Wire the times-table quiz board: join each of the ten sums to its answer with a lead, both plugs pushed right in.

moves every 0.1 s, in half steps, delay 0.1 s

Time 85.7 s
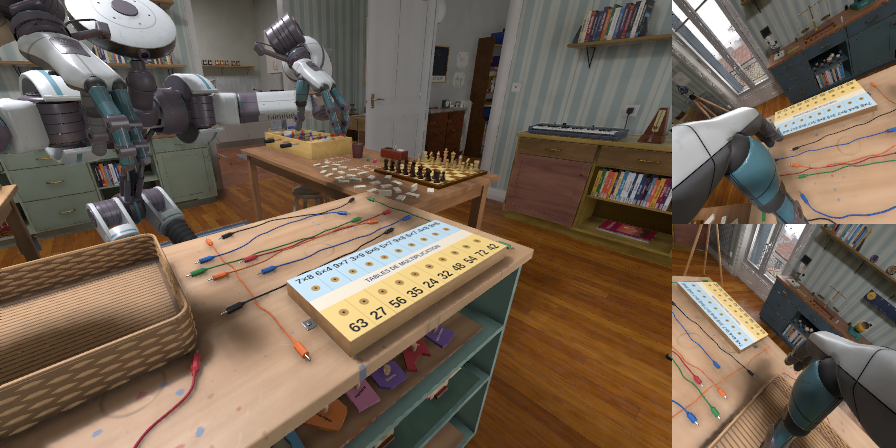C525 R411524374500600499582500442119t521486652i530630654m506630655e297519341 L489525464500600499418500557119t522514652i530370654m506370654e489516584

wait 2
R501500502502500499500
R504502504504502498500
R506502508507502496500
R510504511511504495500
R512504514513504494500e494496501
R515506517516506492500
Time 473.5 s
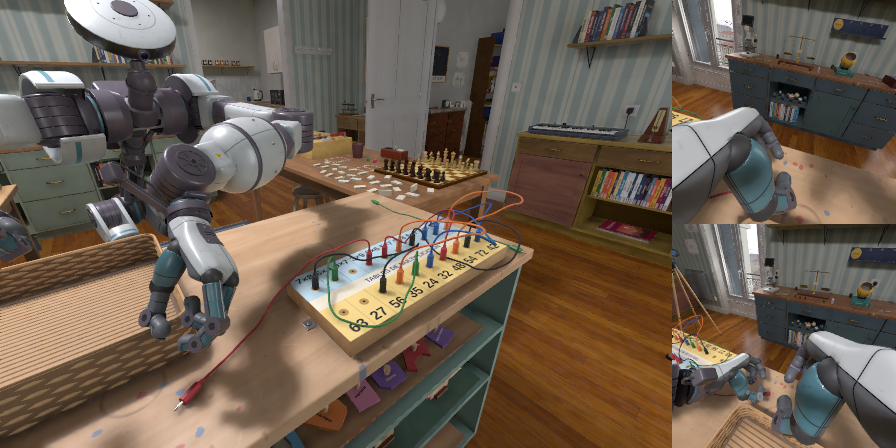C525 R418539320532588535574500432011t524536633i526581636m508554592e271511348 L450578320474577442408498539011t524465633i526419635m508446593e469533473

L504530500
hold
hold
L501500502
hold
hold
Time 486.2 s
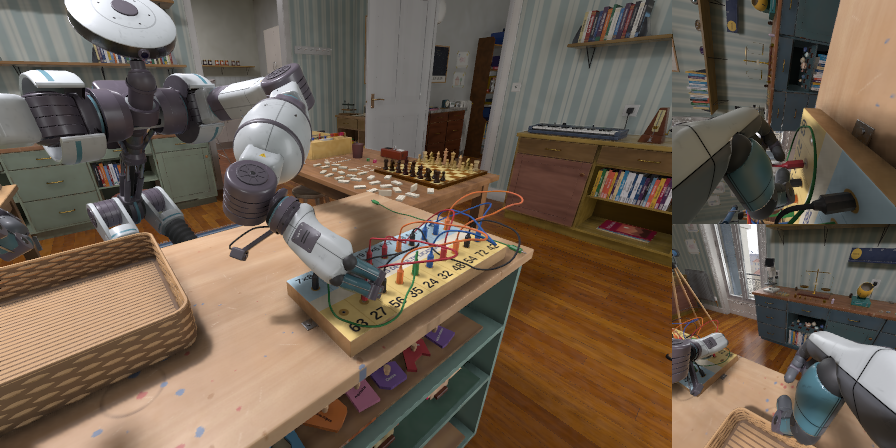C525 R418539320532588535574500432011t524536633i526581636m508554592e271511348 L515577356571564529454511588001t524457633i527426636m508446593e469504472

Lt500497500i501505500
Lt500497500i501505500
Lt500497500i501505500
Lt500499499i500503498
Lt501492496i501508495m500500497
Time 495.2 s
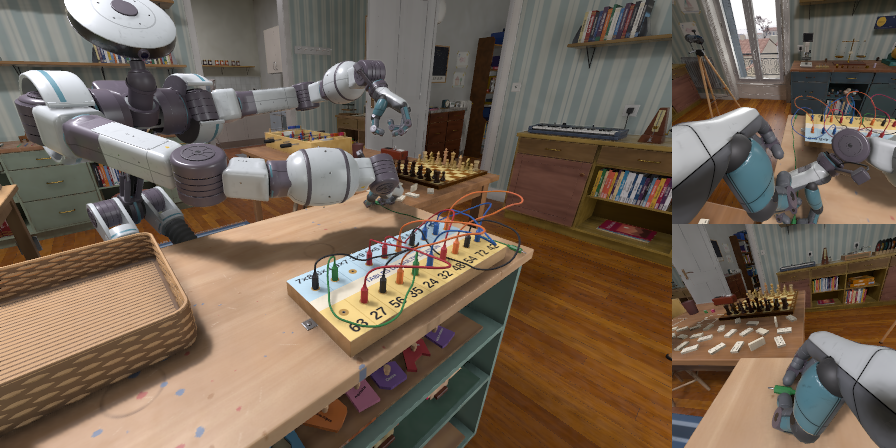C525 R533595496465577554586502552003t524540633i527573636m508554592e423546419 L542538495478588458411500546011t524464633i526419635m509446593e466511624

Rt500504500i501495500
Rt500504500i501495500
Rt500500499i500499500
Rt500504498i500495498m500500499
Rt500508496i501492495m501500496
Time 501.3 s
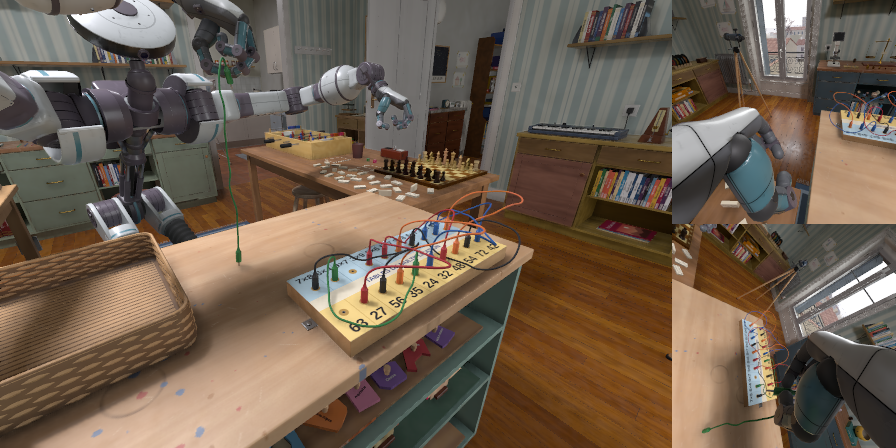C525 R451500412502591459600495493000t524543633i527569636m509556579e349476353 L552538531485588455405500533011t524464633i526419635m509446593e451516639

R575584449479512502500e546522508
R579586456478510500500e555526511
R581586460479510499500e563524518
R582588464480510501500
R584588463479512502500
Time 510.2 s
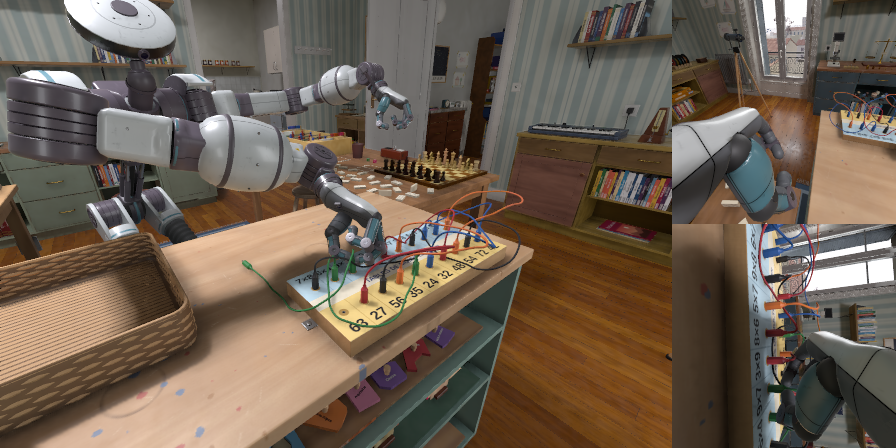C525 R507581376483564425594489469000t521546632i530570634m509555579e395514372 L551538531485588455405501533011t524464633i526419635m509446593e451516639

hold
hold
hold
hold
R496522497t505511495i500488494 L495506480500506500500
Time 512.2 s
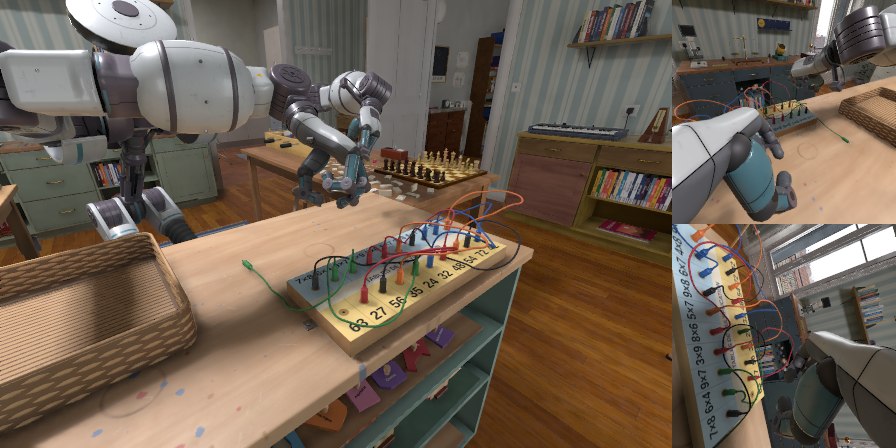C525 R490547370487586450592492461012t524535633i526581636m509554593e370499355 L505549457447583484469498595011t524464633i526419635m509446593e484512595

R371474415559512480500e313536416 L428520377498544505500e550510366
R371478415558514478500e311540433 L428520377498542505500e543514358
R369482415559514475500e303544450 L426520378500542504500e535516351
R364486415558514473500e299546468 L424524379500542504500e527520344
R365488413557514472500e302544484 L424526379500542504500e517520335
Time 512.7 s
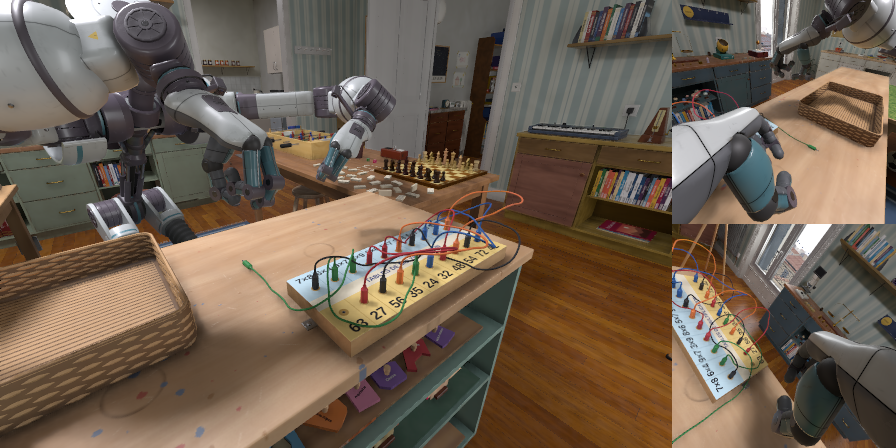C525 R459542353504600497586495449012t524535633i526581636m509554593e323509340 L487554427441581505506498600011t524464633i526419635m509446593e494516559

R369490415556514472500e310540500 L425534381501542506500e505524330
R383492426549512473500e333532514 L424542383503544505500e493530327
R400492438542510477500e360524520 L423556391502544504500e480536334
R422494451533510481500 L425572403502542504500e469546339
R444496463524508486500 L433586419502540504500e460548357
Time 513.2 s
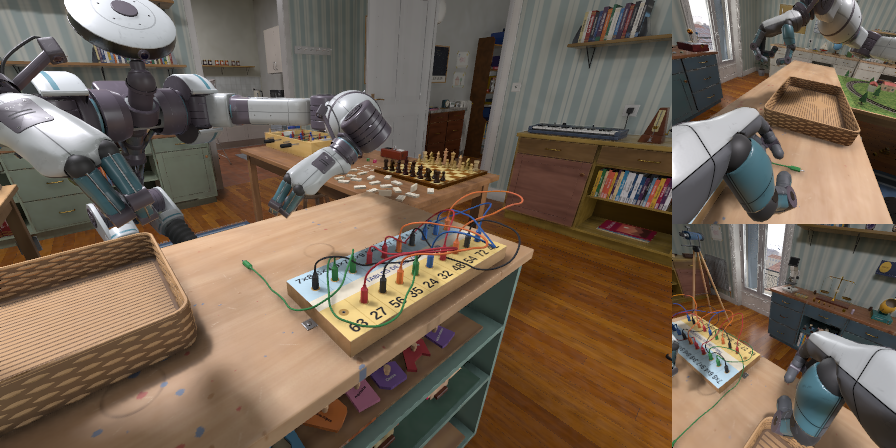C525 R433539337526591533580499440012t524535633i526581636m509554593e285516343 L467566400444578528543498590011t524464633i526419635m509446593e491524517

R471498481513504491500 L447590448502534504500e462550392
L463586476501524502500e473544431
R498500501 L479572495500512500500e486536471
R502500504 L487554502e494526492
L495530503
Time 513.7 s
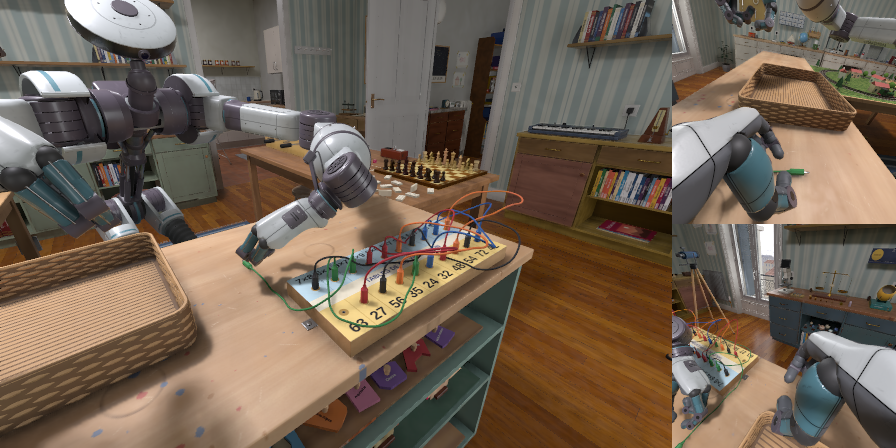C525 R429539335530588538579500438012t524535633i526581636m509554593e280517345 L459586394449577539558498581011t524464633i526419635m509446593e485534501

L496510502
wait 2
R500500500
hold
L498502501
L480512505
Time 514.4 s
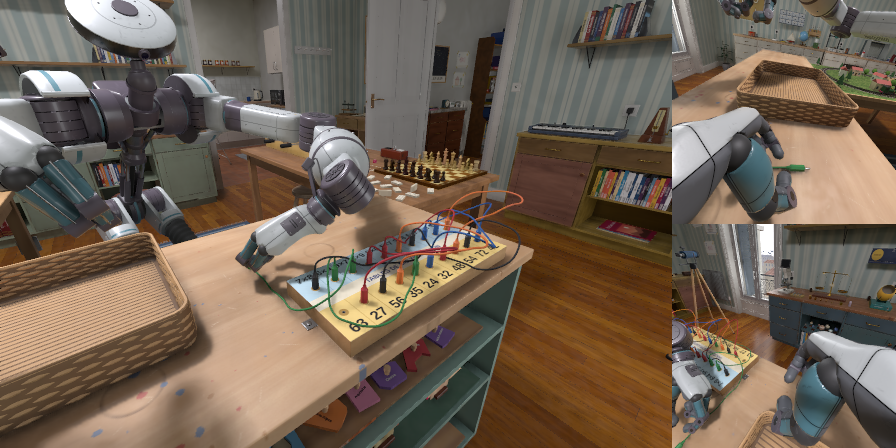C525 R429539335530588538579500438012t524535633i526581636m509554593e280517345 L458587394449577539558498581011t524464633i526419635m509446593e485535502

L462524510501502502500
L459532511
L470532511
L481526507e502508508
L487520506
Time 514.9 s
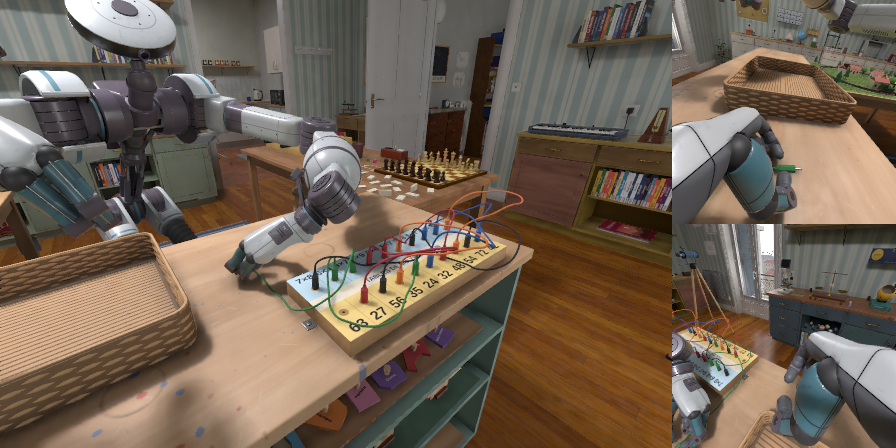C525 R429539335530588538579500438012t524535633i526581636m509554593e280517345 L450594396449576540559498581011t524464633i526419635m509446593e485539504

L493512504
hold
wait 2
Lt500499500i500501500
Lt500496500i501505500
hold
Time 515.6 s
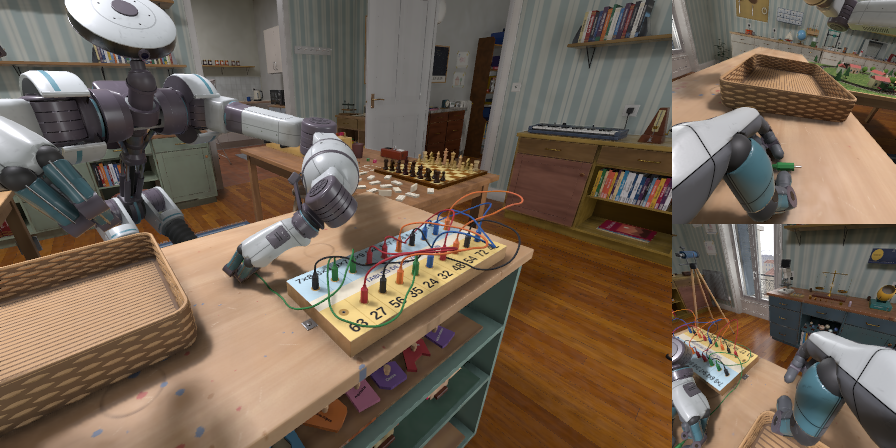C525 R429539335530588538579500438012t524535633i526581636m509554593e280517345 L450595397449577539559498581010t525464633i526420635m509446593e485539505

Li500505500
Lt499498500i500505500
L500500500t499498500i500505500
Lt499497500i500505500
Lt499496500i500505500
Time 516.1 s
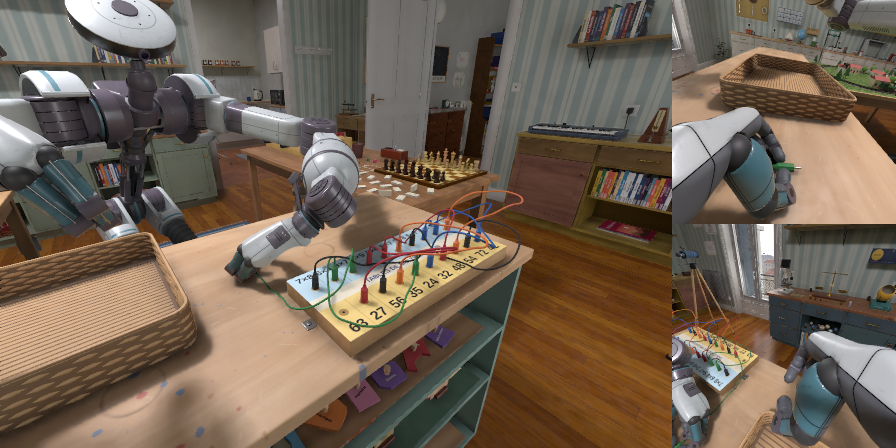C525 R429539335530588538579500438012t524535633i526581636m509554593e280517345 L450595397449576539559498581002t525460633i527428635m509446593e485539505

Lt499496500i500502500
Lt500498499i501502499
L500502500t500494497i501506497m500500497
Lt501490495i502510495m500501496
Lt500491496i501509496
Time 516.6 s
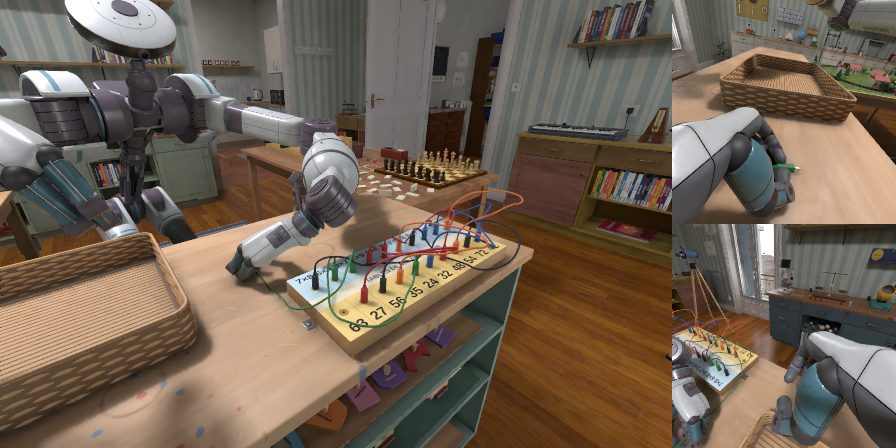C525 R429539335530588538579500438012t524535633i526581636m509554593e280517345 L450595397449576539559498581000t525458633i527431635m509446591e485539505

Lt500494498i501505498m500500496
Lt500496498i501504498m500500496
Lm500500496
Lm500500496
Lt500495498m500500496
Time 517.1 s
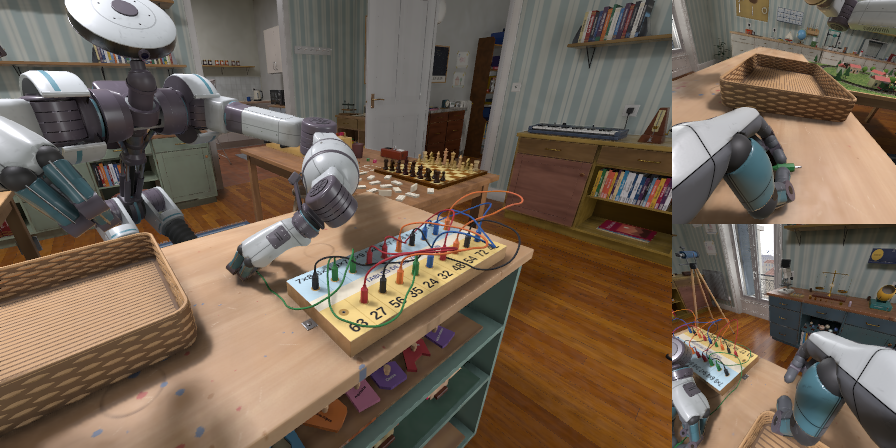C525 R429539335530588538579500438012t524535633i526581636m509554593e280517345 L450595397449576539559498581000t525458633i528431635m509446585e485539505

Lm500500496
Lm500500496
hold
Lm500499498
hold
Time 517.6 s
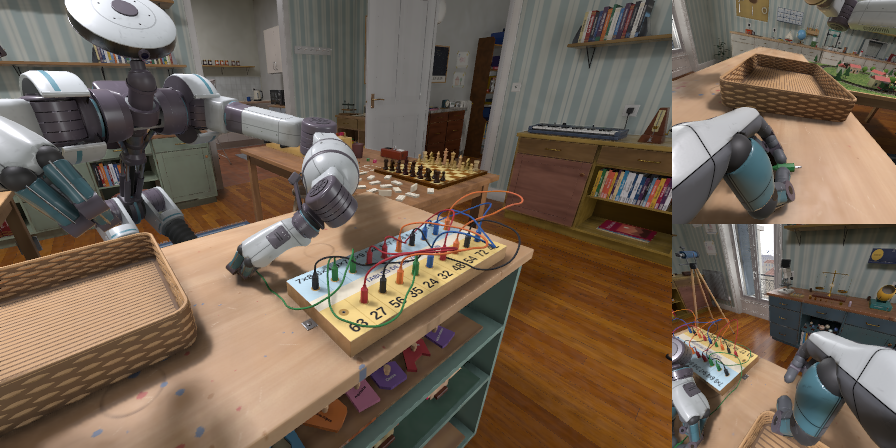C525 R429539335530588538579500438012t524535633i526581636m509554593e280517345 L450595397449576539559498581000t525458633i528431635m509445579e485539505

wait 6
L505482497
L513462496
L521436488496498496500e506460499
L525420483493494490500e510448506
L532396475485486478500e517422525
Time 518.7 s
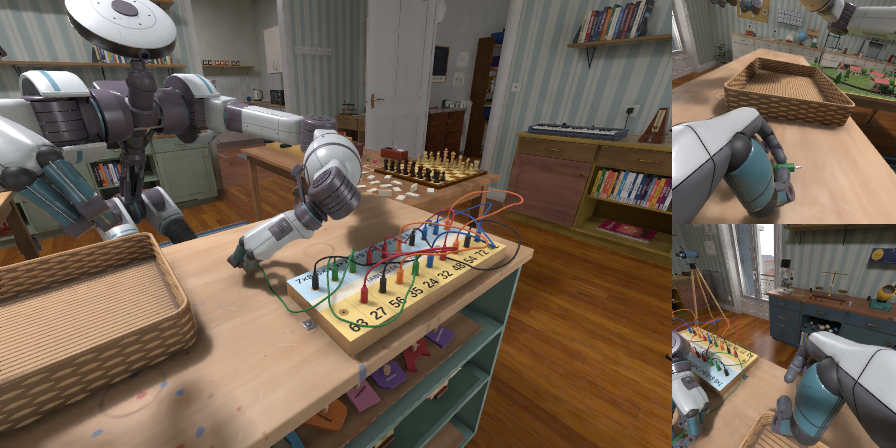C525 R429539335530588538579500438012t524535633i526581636m509554593e280517345 L453587395450578538558498581000t525458633i528431635m509445579e487533505

L537382471478478469500e521408543
L539368467474472461500m500499500e520392544
L537370466475472459500t501494497i501505498e511390541
L539370461477472458500t501493496i501506497e503390532
L544378458479472457500t501492496i501507497e494386519
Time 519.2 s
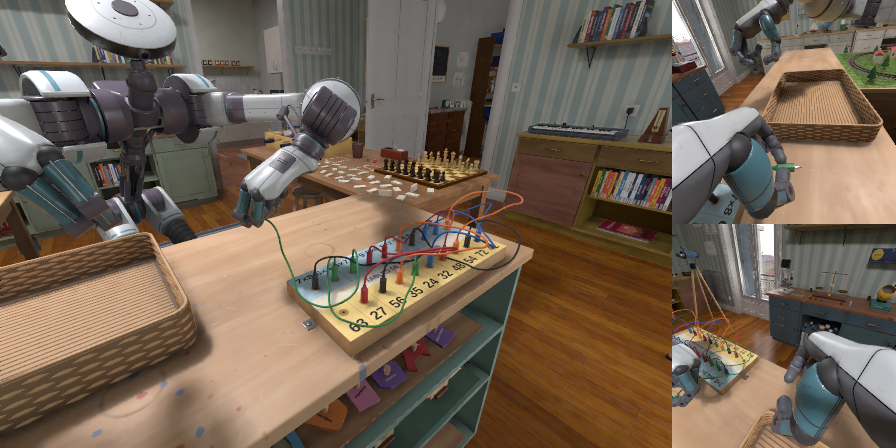C525 R429538335530588538579500438012t524535633i526581636m509554593e280516345 L463557386470594514541499591000t525458633i528431635m509444579e490507514

L552384452480472456500t501491496i501508496e485388510
L561390447482472455500t500490496e476388496
L573402444487472455500
L582410439489472454500t501489495i502509495
L592430434490470453500e459422458
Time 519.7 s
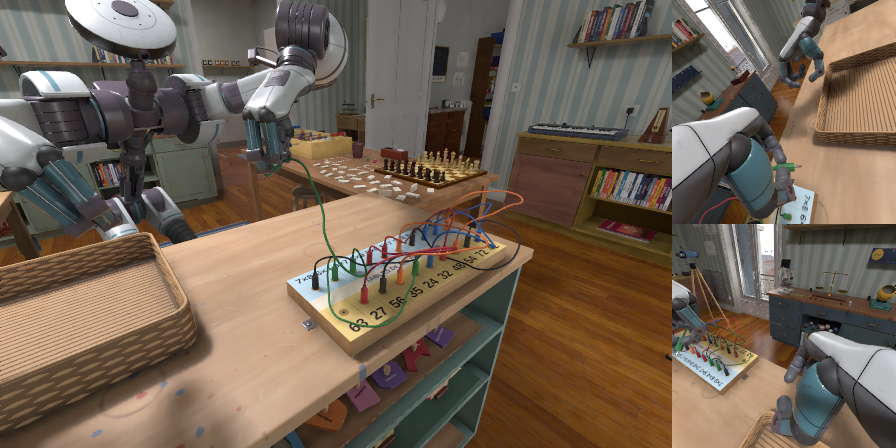C525 R429538335530588538579500438012t524535633i526581636m509554593e280517345 L479529373505600497518502598000t525457633i527431635m509444579e484482511

L599448429491470451500e454430447
L604478426493470450500e452448430
L600512423496470451500e451472415
L578566432499470449500e453490414
L548610445501470448500e454504411
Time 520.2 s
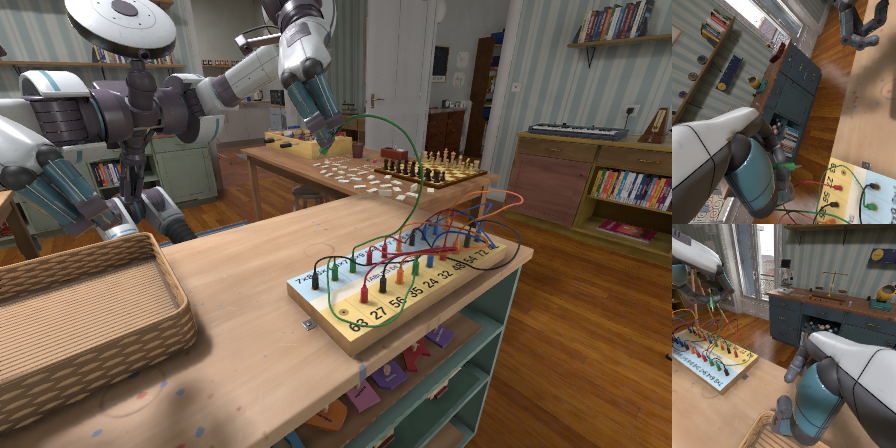C525 R429539335530588538579500438012t524535633i526581636m509554593e280517345 L505522356544590499494505600000t525457633i528431635m509444579e472472494

L515640463505470446500e467540416
L497648475506470448500e482588415
L487650482505474460500e488606421
L488646486504482471500e482592433
L491626491503490483500e484570450
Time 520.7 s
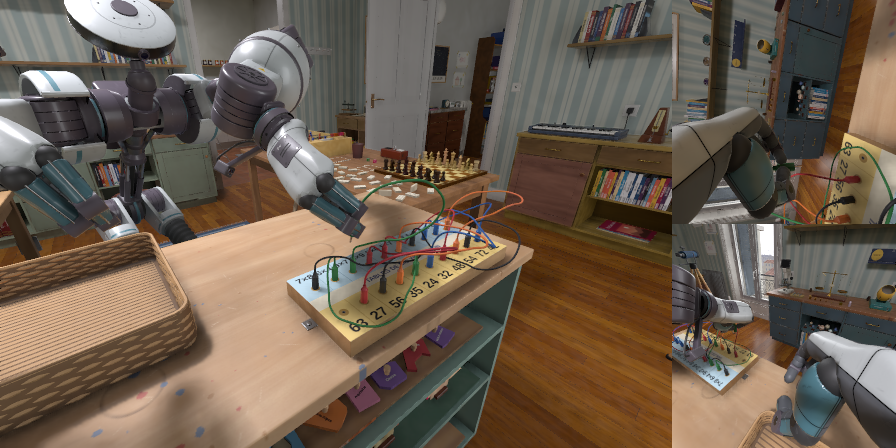C525 R429539335530588538579500438012t524535633i526581636m509554593e280516345 L509554349572568516472507596000t525457633i528431635m509444579e467489475

L491608495e497574472
L495578498e510572493
L498560501t500493497i501507497m500500499
L501538502t499495498i500505498
hold
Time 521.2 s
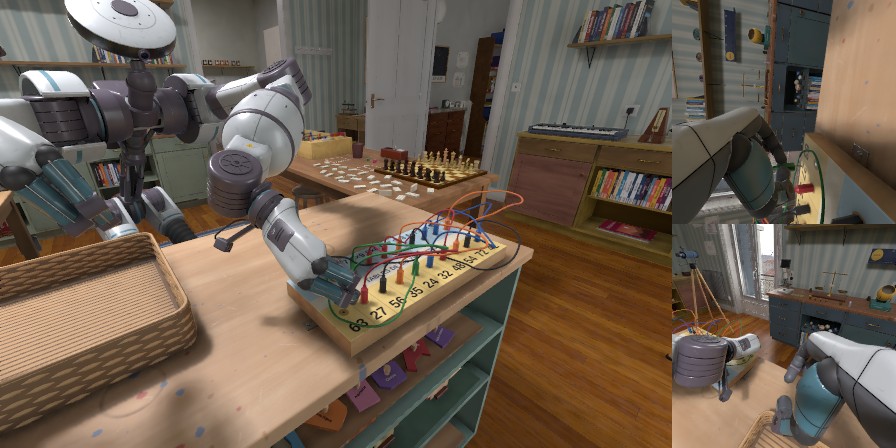C525 R429539335530588538579500438012t524535633i526581636m509554593e280517345 L508576348575564519470508595000t525457634i528431635m509444579e467503471

Lt500495498
hold
hold
hold
L497502499497500499500
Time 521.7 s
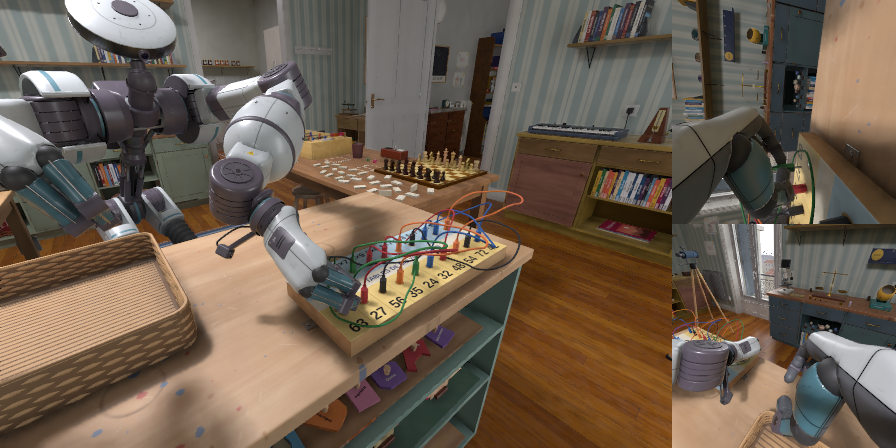C525 R429539335530588538579500438012t524535633i526581636m509554593e280517345 L508576348575563519470508595000t524458634i527431636m509444578e467503471

L494504501495502498500
L490506503492502497500
L493504504492500497500
L493506504492500497500
L495506503493500499500
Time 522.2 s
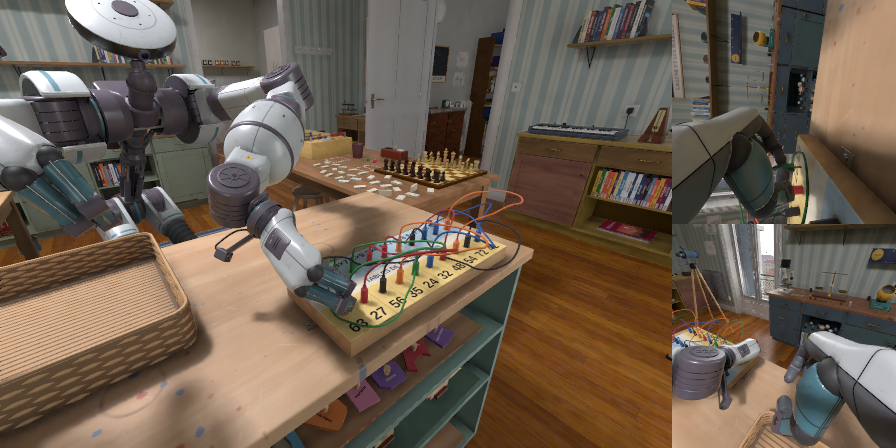C525 R429539335530588538579500438012t524535633i526581636m509554593e280517345 L506577348576563514471514595000t524458634i527431636m509444578e468504472

L495510503
L497508499497498499500
L497510499
L495508498
L494506501
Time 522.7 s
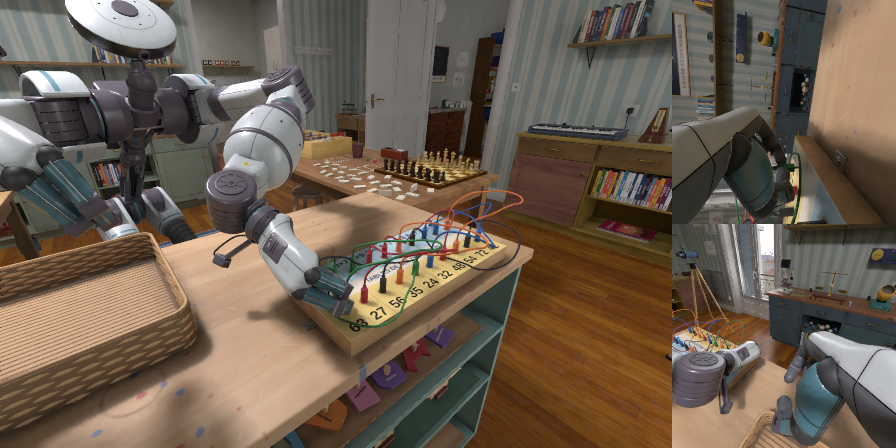C525 R429539335530588538579500438012t524535633i526581636m509554593e280517345 L505579348577563513470516594000t524458634i527431636m509444578e469506472

Lt501494497
Lt501493497i501506497
Lt501492496i501507496
Lt502491496i502508496
L500504500t502489495i502510495
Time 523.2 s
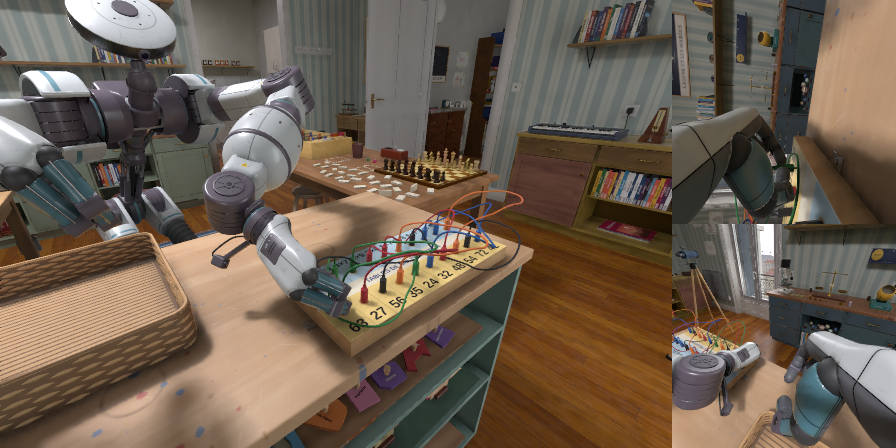C525 R429539335530588538579500438012t524535633i526581636m509554593e280517345 L504580348577563513470516594000t524457634i527431636m509444578e469506472

L502508499
L502514499
L502518499
L500518500
L500514500
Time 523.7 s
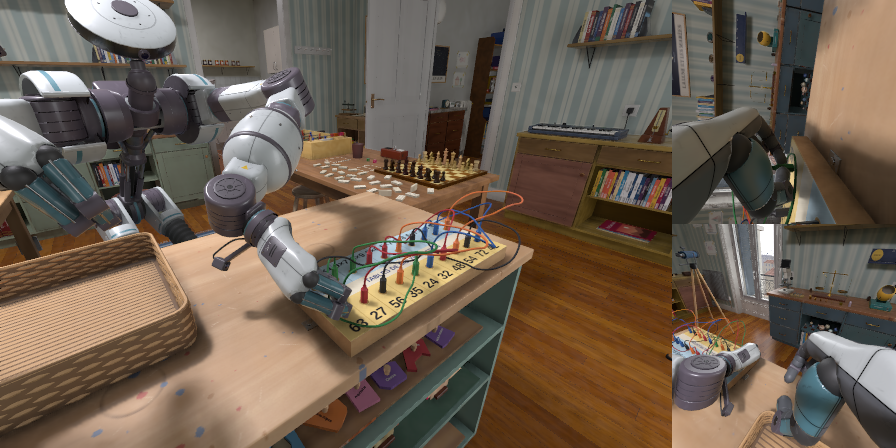C525 R429538335530588538579500438012t524535633i526581636m509554593e280517345 L505581348577563513470517594000t524457634i527431636m509444578e469507472

hold
hold
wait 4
L502506499t502490495i502509495m500500501
L503498501t501495497i501503497m500501506
L505492502t501500499i500496499m500501511
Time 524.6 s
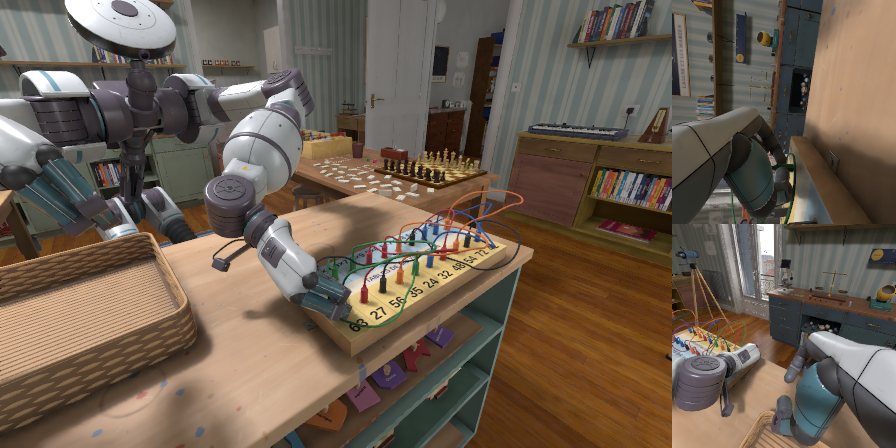C525 R429539335530588538579500438012t524535633i526581636m509554593e280517345 L504581348577563513470516594000t524457634i528431636m509444579e469507472

L508486503t500503500i499493500m500501513e500482504
L508482503i499492500e501482506
L506478504t499503500i498494501
L504490503i499498500
Lt499500500i500501500
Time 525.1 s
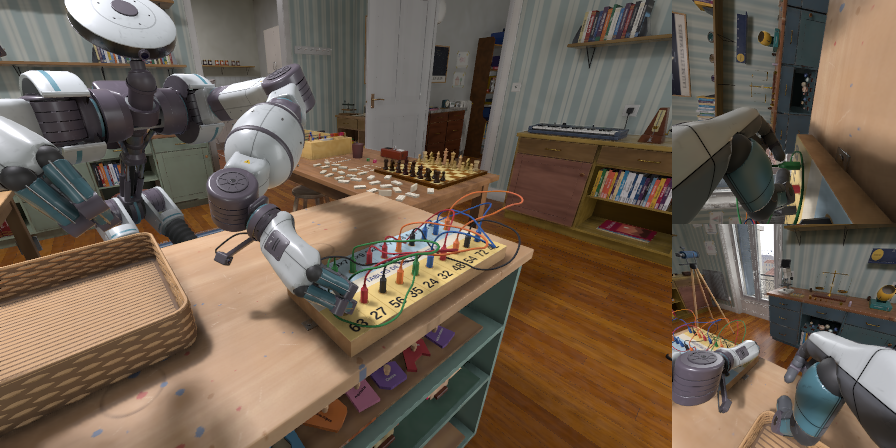C525 R429539335530588538579500438012t524535633i526581636m509554593e280517345 L506578349577563513470516594005t524460633i526423635m509446592e469504473

Lt500499500
hold
hold
Lt500497500i500503500
Lt500496500i500505500
L500502500t500496500
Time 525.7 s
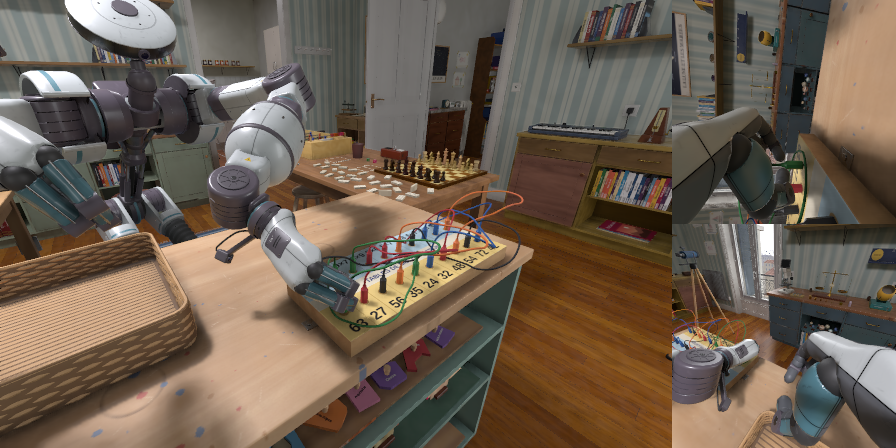C525 R429539335530588538579500438012t524535633i526581636m509554593e280517345 L506577349577563513470516594002t524458633i527425635m509446592e469504473

Lt500496500i500505500
Lt500497500i500505500
Lt500501500i500505500
Lt501498498i501503498
Lt502491495i502509495m500500497
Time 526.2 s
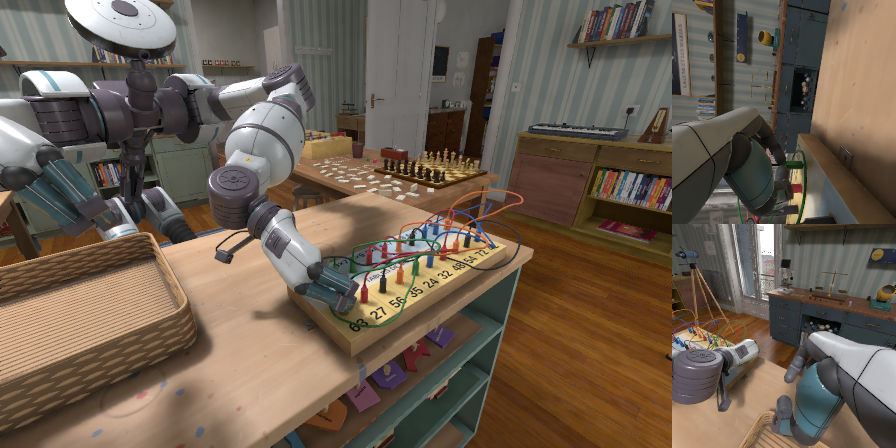C525 R429539335530588538579500438012t524535633i526581636m509554593e280517345 L506577349577563513470516594000t524456634i527431636m509446592e469504473

Lt502485493i503513492m500501496
Lt502484492
Li502513493m500500496
L500504500m500500496
L498508501m500500496
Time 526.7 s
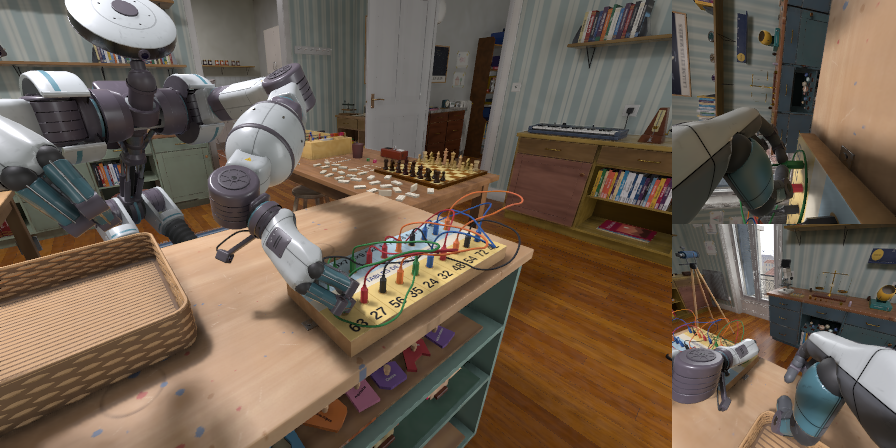C525 R429539335530588538579500438012t524535633i526581636m509554593e280517345 L507577349577563513470517594000t524454633i533432635m509446587e469504473

L496512502m500500496
L496518502
L497526504t502486493m500500496
L497534504
L497540504m500499497
